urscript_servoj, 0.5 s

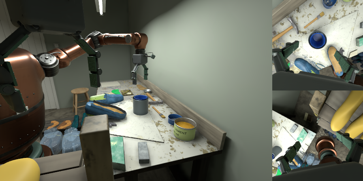R joints 111 30 -51 79 97 -115 77, 659 30 1008, 0 0 -100, 0 -100 0, 138. L joints 59 115 -46 104 112 -86 11, 496 620 889, 0 0 -100, 0 -100 0, 138. Torso joints 199. Camera 905 -100 1093, -50 81 -30, 85 52 -2
servoj([1.9341, 0.5205, -0.8921, 1.3829, 1.6876, -2.0110, 1.3385]) # right
rq_move(0) # right
servoj([1.0257, 2.0115, -0.8039, 1.8129, 1.9551, -1.4989, 0.1948]) # left
rq_move(0) # left
set_torso([0.199])

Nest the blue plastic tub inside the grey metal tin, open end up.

halt
